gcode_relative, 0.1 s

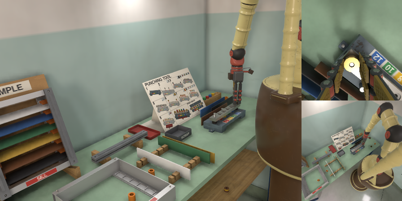R 524 -103 921, 0 0 -100, -90 43 0, 30. Base. Camera -640 997 1483, 86 -40 -33, -44 -89 -7

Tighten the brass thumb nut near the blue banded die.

G91 G1 X1.2 Y0.2 Z-0.1 A0.1 B-0.3 C-11.7 S0.2
